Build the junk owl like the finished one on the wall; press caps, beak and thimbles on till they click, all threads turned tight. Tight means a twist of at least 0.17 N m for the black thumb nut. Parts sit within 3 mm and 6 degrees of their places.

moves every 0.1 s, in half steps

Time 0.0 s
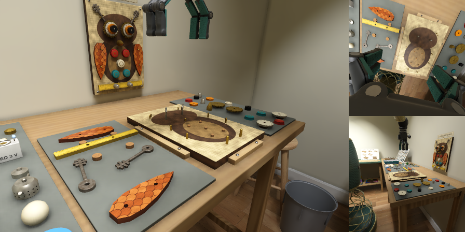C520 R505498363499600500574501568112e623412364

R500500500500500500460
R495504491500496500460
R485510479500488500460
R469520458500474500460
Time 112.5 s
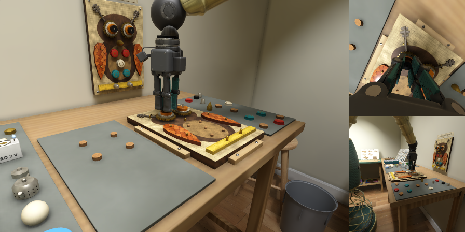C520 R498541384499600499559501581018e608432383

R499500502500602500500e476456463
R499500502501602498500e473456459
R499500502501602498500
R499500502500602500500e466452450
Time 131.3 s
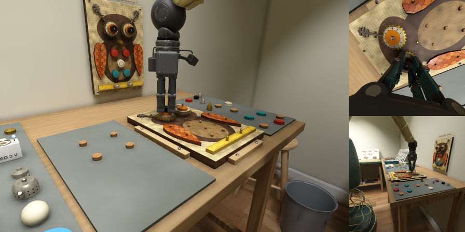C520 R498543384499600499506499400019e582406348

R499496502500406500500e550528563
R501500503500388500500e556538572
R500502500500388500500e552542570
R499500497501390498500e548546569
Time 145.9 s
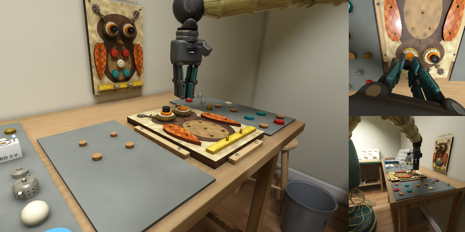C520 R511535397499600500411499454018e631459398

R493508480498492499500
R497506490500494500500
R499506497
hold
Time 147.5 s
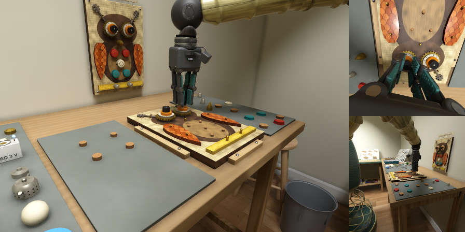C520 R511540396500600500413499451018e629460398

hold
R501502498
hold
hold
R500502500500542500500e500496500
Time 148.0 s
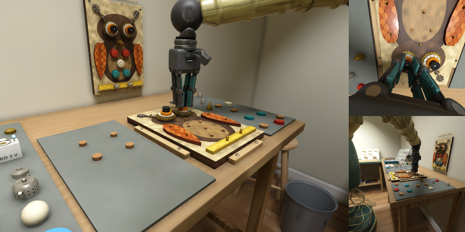C520 R511541396500600500411500454018e629460398

R500502500500586500500
R500502500500604500500e497478490
R500502500500604500500
R500502500500604500500e496476490
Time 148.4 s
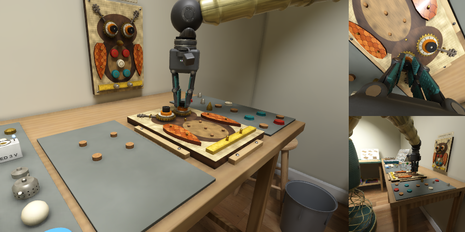C520 R511541396500600499404500529018e628456397

R500502500500604500500
R500502500500604500500e494472487
R500502500500604500500
R500502500500604500500e491470484
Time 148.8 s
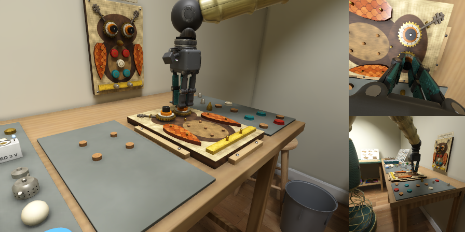C520 R511541396499600499444500583018e626450394

R500502500500604500500
R500502500500604500500e490468483
R500502500501604498500
R500502500501602498500e485464479
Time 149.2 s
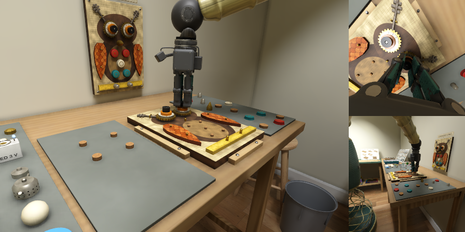C520 R510541396499600499520501598018e624442389

R500502500500602500500
R500502500500604500500e481460473
R500500500501604498500
R500500500501604498500e476456469
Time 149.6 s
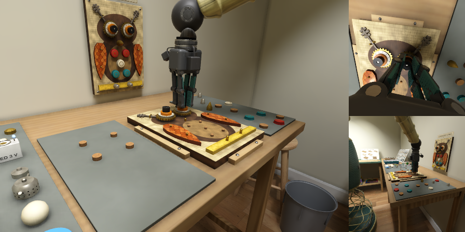C520 R510541396499600499583501556018e620433384

R500500500501604498500
R500500500501604498500e470454462
R500500500501604498500
R501500503501604498500e462452455
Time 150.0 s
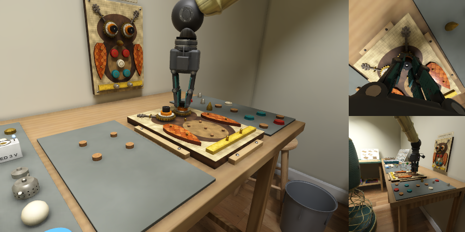C520 R510541396499600499598501480018e614424376

R501500503501604498500
R501500503500604500500e454452447
R501500503501596498500
R501498503501560498500
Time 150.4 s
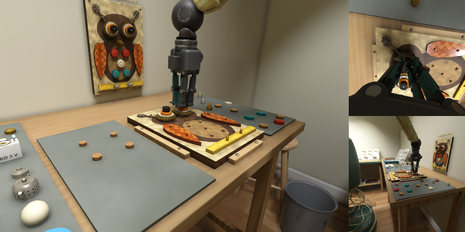C520 R510542396499600499553500415018e604414365

hold
hold
hold
R501498503501456498510e525522529
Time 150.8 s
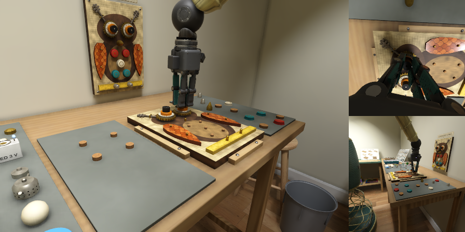C520 R510542396499600500553500415018e602412363

R500498500501412498500
R502498501500398500500e548546553
R499500497500396500500
R498500499500396500500e538550550
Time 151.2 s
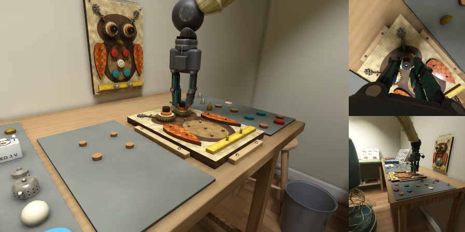C520 R511541396499600500597501476029e612421373

R498502499500398500500e535552546
R500500500500398500500
R501500498500398500500e526548536
R499500497500398500500
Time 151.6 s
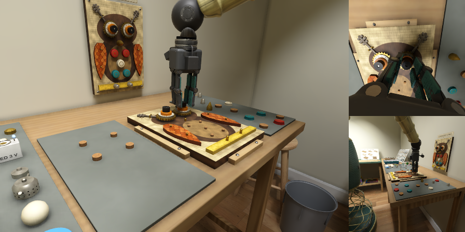C520 R511541396499600499586501550029e619432382

R498502499500398500500e522546532
R498500499500398500500
R500500500500398500500e518542526
R501500498500398500500
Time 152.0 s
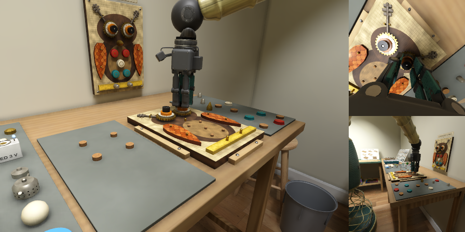C520 R511541396499600499526501596029e623441389

R500500500500398500500e515538523
R498500499500396500500
R498502499500396500500e512536520
R499500497500398500500
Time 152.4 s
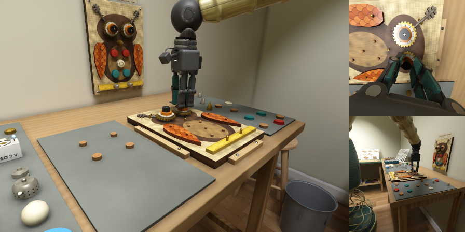C520 R510541396499600499451500587029e626449393

R501500498500398500500e510534517
R498498499500398500500
R500500500500398500500e507530514
R501500498499398502500
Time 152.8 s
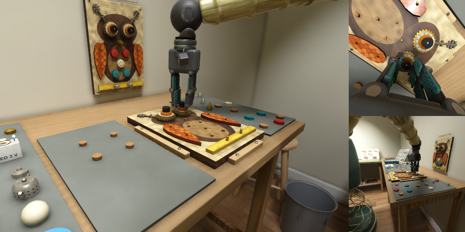C520 R511541396500600499404500528029e628455396

R501500498499396502500e508528512
R498500499500396500500
R498502499500398500500e503526510
R498500499500398500500
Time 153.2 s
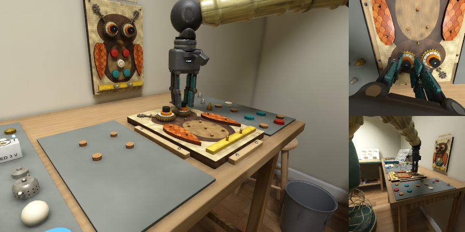C520 R510541396499600499408499461029e629461399

R500500500500406500471e505522509
hold
R501500498500504500500
R498500499500554500500
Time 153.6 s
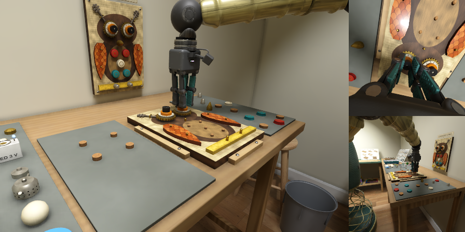C520 R511541396499600499425499434018e629463400

R498500499500588500500e498482493
R500500500500602500500
R500500500500604500500e497480492
R500500500500604500500
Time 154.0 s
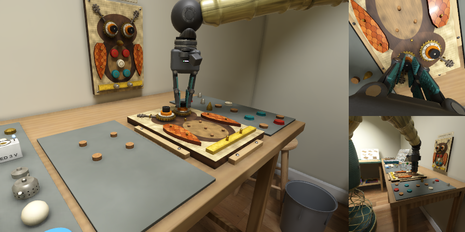C520 R511541396499600499400499494018e629459398

R500500500500604500500e494474489
R500500500501604498500
R500500500501604498500e492472488
R500500500501604498500
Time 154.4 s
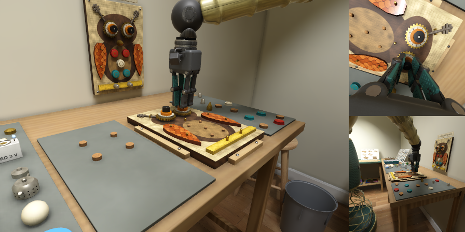C520 R511541396499600499432500573018e627453395

R500500500500604500500e491470486
R500500500501602498500
R500500500501602498500e486468481
R500500500500604500500
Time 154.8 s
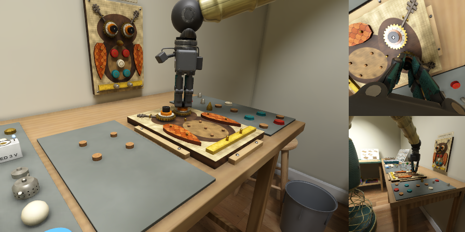C520 R511541396499600500503500600018e625446392

R500500500500608500500e485464479
R500500500498608499500
R500500500498608499500e482460476
R500500500500610500500
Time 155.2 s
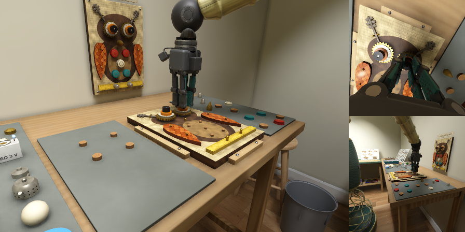C520 R510541396499600499575501566018e622437386

R500498500500610500500e476456469
R500498500500608500500
R500498500500608500500e472454463
R500498500500608500500
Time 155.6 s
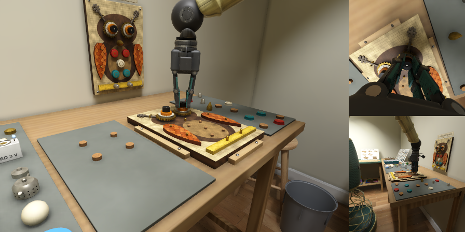C520 R510542396499600499599501489018e616427379

R501498503500610500500e462452455
R501498503500610500500
R501498503500608500500e454452447
R501498503501608498500e450454446
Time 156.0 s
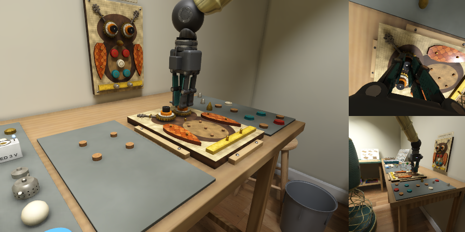C520 R510542396499600499560500420018e607416368

R501496503501610498500
R501496503501588498500e452464449
R501496503501544498500
hold
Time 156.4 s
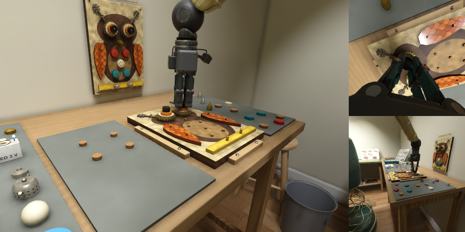C520 R510542396499600499513500401018e599410359

R501496503
hold
R501496503501478498510
R501498503501436498500e532524534
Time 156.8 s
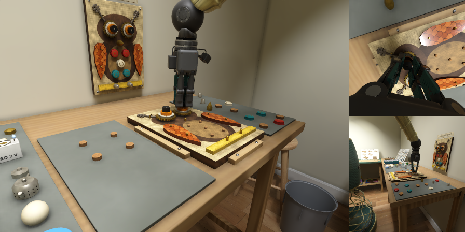C520 R510541396499600500525500403027e599410360

R502498501501402498500
R500502500500390500500e552548559
R497500497500390500500e551552561
R499500497500392500500
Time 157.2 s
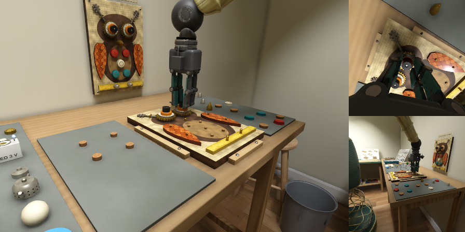C520 R510541396499600500588500452028e610419372

R500500500500390500500e540552550
R498502499500390500500
R500502500500392500500e532552543
R499500497500392500500
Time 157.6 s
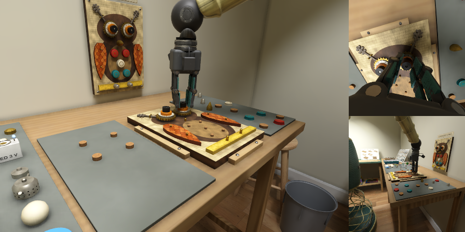C520 R511541396499600500595501532028e618430382

R501500498500392500500e525550534
R499500497500390500500
R498500499500390500500e521546530
R498500499500392500500
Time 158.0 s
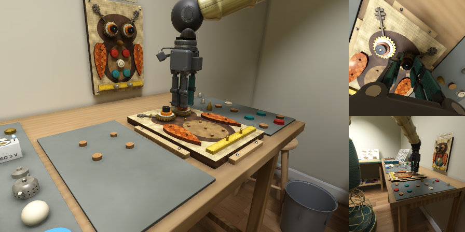C520 R510541396499600500549501587028e623440388

R500500500500392500500e516542526
R499500497500394500500
R501502498500396500500e512536520
R498500499500396500500
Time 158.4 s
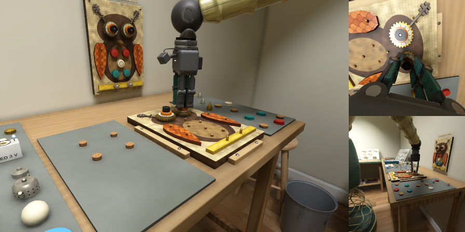C520 R511542396499600500462500593028e626448393

R498500499500396500500e509534516
R500500500500396500500
R501500498500396500500e509532514
R499498497500396500500
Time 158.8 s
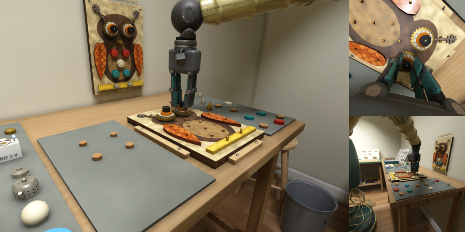C520 R511541396499600500408500538028e628455396

R498500499500396500500e506526511
R498500499500396500500
R500502500500396500500e506528511
R501500498500396500500
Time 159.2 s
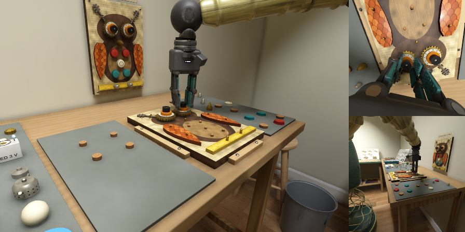C520 R511542396500600500408499462028e629461399

R501500498500400500471e505524509
R498498499500438500500
R500500500500492500500
R498500499500544500500
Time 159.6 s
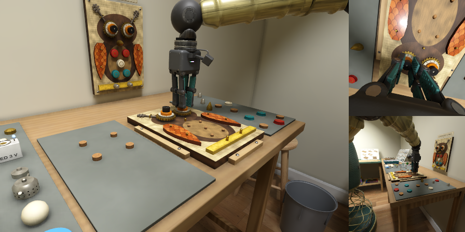C520 R511541396499600499426499433019e630464400

R498500499500582500500e498484495
R498500499500600500500
R500500500500606500500e496474490
R500500500500604500500e496476490
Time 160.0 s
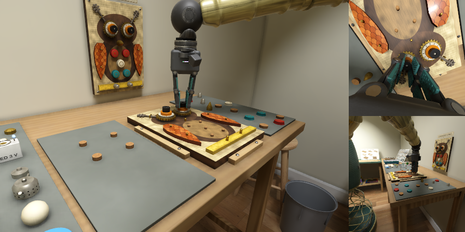C520 R511542396499600499400499506018e629459398

R500500500500604500500
R500500500500604500500e494474489
R500500500500604500500
R500500500500604500500e492474488
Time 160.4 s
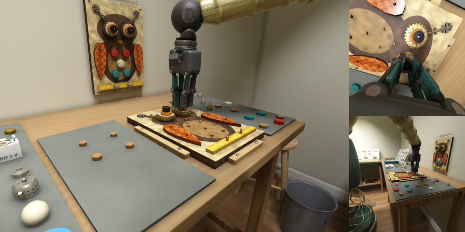C520 R511542396499600499434500575018e627453395

R500500500500604500500
R500500500500604500500e489470485
R500500500500602500500
R500500500500604500500e488468482
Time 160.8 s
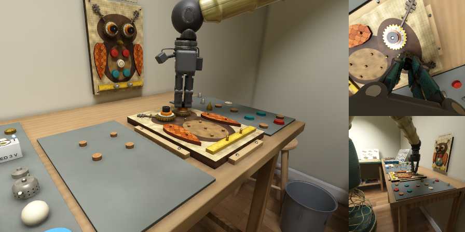C520 R511542396499600500496500600018e625446392

R500498500498606499500
R500498500498608499500e484462476
R500498500500610500500e482460476
R500498500500610500500
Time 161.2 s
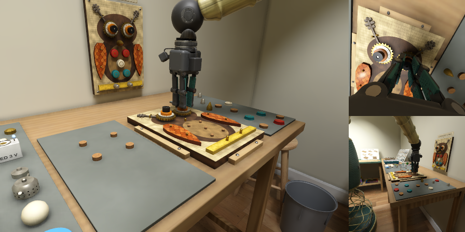C520 R510542396499600500577501564018e622438387

R500498500500608500500e476456469
R500498500498608499500
R500498500498610499500e472454463
R500498500501610498500e468452461
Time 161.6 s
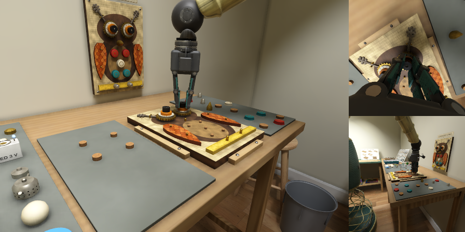C520 R510542396499600499599501487018e617428380

R500498500501608498500
R502498501501608498500e459448451
R502498501501608498500
R501496503501608498500e449452443
